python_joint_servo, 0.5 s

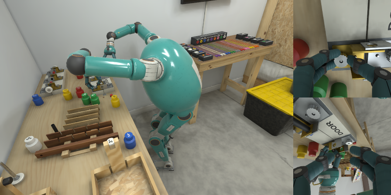R joints 110 87 -74 123 -51 49 51, 423 -85 1003, 1 71 -71, -100 0 -1, 27, tips 0 -22 145, 12 22 147, -12 22 146. L joints 124 55 -89 103 -76 80 -85, 485 84 916, 0 0 -100, -93 -38 0, 13, tips 0 16 144, 12 -11 145, -12 -17 146. Torso joints 400. Base. Camera -39 946 1443, 15 -80 -57, -99 -13 -7
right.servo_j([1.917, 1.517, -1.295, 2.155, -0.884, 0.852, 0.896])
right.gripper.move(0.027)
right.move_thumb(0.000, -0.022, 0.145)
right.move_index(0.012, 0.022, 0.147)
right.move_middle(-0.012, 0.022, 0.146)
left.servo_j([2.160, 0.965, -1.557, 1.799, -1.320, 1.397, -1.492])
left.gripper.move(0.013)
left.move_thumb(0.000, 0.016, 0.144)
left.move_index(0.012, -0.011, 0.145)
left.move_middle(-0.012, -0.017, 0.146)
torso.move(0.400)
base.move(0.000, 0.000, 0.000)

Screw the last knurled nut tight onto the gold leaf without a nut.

right.servo_j([1.918, 1.515, -1.296, 2.155, -0.886, 0.851, 0.899])
right.move_thumb(0.000, -0.023, 0.145)
left.servo_j([2.164, 0.967, -1.563, 1.792, -1.311, 1.401, -1.622])
left.gripper.move(0.000)
left.move_thumb(0.000, -0.021, 0.119)
left.move_index(0.012, 0.014, 0.132)
left.move_middle(-0.012, 0.017, 0.128)
